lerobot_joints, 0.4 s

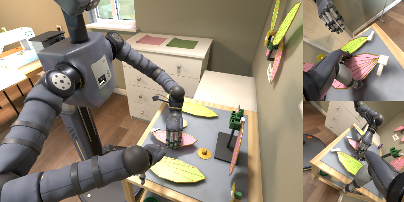R joints 38 74 -43 114 107 -67 -56, 412 -272 924, 1 2 -100, 10 99 2, 96, tips 15 -15 122, 21 107 124, 4 108 124, -13 109 121, -28 107 101. L joints 45 21 -60 99 65 -66 -26, 453 -54 845, 3 -6 -100, -6 100 -6, 86, tips 16 4 124, 21 -99 125, 4 -96 125, -13 -98 121, -28 -93 108. Torso joints 688. Base. Camera 539 -622 1500, -24 77 -60, 96 27 -4
{"right_j1.pos": 37.9, "right_j2.pos": 73.9, "right_j3.pos": -43.2, "right_j4.pos": 113.6, "right_j5.pos": 107.4, "right_j6.pos": -67.4, "right_j7.pos": -56.1, "right_grip.pos": 100, "right_thumb_x.pos": 15.2, "right_thumb_y.pos": -14.7, "right_thumb_z.pos": 121.8, "right_index_x.pos": 20.9, "right_index_y.pos": 106.6, "right_index_z.pos": 123.9, "right_middle_x.pos": 4.1, "right_middle_y.pos": 108.5, "right_middle_z.pos": 124.0, "right_ring_x.pos": -13.0, "right_ring_y.pos": 109.3, "right_ring_z.pos": 120.9, "right_little_x.pos": -27.7, "right_little_y.pos": 106.5, "right_little_z.pos": 100.8, "left_j1.pos": 45.0, "left_j2.pos": 20.8, "left_j3.pos": -60.4, "left_j4.pos": 99.3, "left_j5.pos": 65.2, "left_j6.pos": -65.9, "left_j7.pos": -26.4, "left_grip.pos": 89, "left_thumb_x.pos": 16.0, "left_thumb_y.pos": 3.7, "left_thumb_z.pos": 124.1, "left_index_x.pos": 21.1, "left_index_y.pos": -98.8, "left_index_z.pos": 125.1, "left_middle_x.pos": 4.1, "left_middle_y.pos": -95.5, "left_middle_z.pos": 124.9, "left_ring_x.pos": -12.6, "left_ring_y.pos": -98.4, "left_ring_z.pos": 121.2, "left_little_x.pos": -27.7, "left_little_y.pos": -92.6, "left_little_z.pos": 108.0, "t1.pos": 687.9, "forward.pos": 0.0, "left.pos": 0.0, "turn_left.pos": 0.0}

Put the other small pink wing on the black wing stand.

{"right_j1.pos": 37.8, "right_j2.pos": 73.9, "right_j3.pos": -43.2, "right_j4.pos": 113.6, "right_j5.pos": 107.4, "right_j6.pos": -67.3, "right_j7.pos": -56.1, "right_grip.pos": 100, "right_thumb_x.pos": 15.4, "right_thumb_y.pos": -15.3, "right_thumb_z.pos": 122.0, "right_index_x.pos": 20.8, "right_index_y.pos": 107.9, "right_index_z.pos": 123.2, "right_middle_x.pos": 4.2, "right_middle_y.pos": 108.2, "right_middle_z.pos": 124.1, "right_ring_x.pos": -13.0, "right_ring_y.pos": 109.4, "right_ring_z.pos": 120.9, "right_little_x.pos": -28.6, "right_little_y.pos": 107.4, "right_little_z.pos": 100.7, "left_j1.pos": 33.4, "left_j2.pos": 26.9, "left_j3.pos": -53.7, "left_j4.pos": 107.5, "left_j5.pos": 56.9, "left_j6.pos": -47.6, "left_j7.pos": -22.9, "left_grip.pos": 74, "left_thumb_x.pos": 15.3, "left_thumb_y.pos": -6.9, "left_thumb_z.pos": 125.2, "left_index_x.pos": 21.1, "left_index_y.pos": -93.4, "left_index_z.pos": 126.1, "left_middle_x.pos": 4.1, "left_middle_y.pos": -93.4, "left_middle_z.pos": 125.0, "left_ring_x.pos": -12.6, "left_ring_y.pos": -94.4, "left_ring_z.pos": 122.2, "left_little_x.pos": -27.8, "left_little_y.pos": -92.7, "left_little_z.pos": 108.2, "t1.pos": 688.0, "forward.pos": 0.0, "left.pos": 0.0, "turn_left.pos": 0.0}
